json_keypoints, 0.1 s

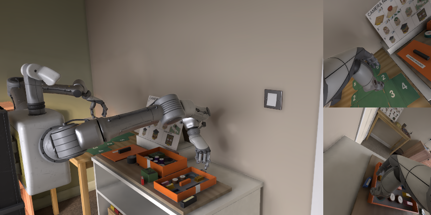R 722 -244 90, 1 11 -99, -20 -97 -11, 28, tips 13 20 134, 16 82 136, 7 47 80, -11 44 71. L 549 522 236, 0 0 -100, -100 7 0, 54, tips 13 -16 134, 25 -86 135, 6 -86 135, -11 -87 131. Base. Camera -212 -1167 665, 59 78 -21, 79 -61 -4
{"right": {"points": [721.1, -257.2, 209.7, 727.0, -219.9, 93.2, 717.5, -267.1, 87.7], "thumb": [13.5, 19.6, 134.4], "index": [16.5, 81.7, 135.9], "middle": [6.9, 46.8, 80.3], "ring": [-10.8, 43.6, 71.4]}, "left": {"points": [549.1, 522.0, 355.6, 512.1, 524.7, 235.7, 585.9, 519.9, 235.6], "thumb": [12.9, -15.8, 133.7], "index": [24.7, -85.8, 135.3], "middle": [6.4, -86.0, 135.1], "ring": [-11.2, -86.9, 131.3]}, "base": [0.0, 0.0, 0.000]}

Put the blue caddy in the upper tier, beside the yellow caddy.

{"right": {"points": [730.8, -257.3, 192.7, 738.3, -219.4, 76.5, 728.3, -266.6, 70.6], "thumb": [14.0, 19.3, 134.4], "index": [16.4, 81.8, 135.8], "middle": [6.7, 46.6, 79.7], "ring": [-10.8, 43.9, 71.0]}, "left": {"points": [548.7, 521.9, 355.8, 511.6, 524.5, 235.8, 585.5, 519.6, 235.8], "thumb": [12.8, -15.5, 133.5], "index": [24.7, -85.5, 135.0], "middle": [6.3, -86.2, 134.8], "ring": [-11.2, -87.2, 131.3]}, "base": [-0.1, 0.1, 0.000]}
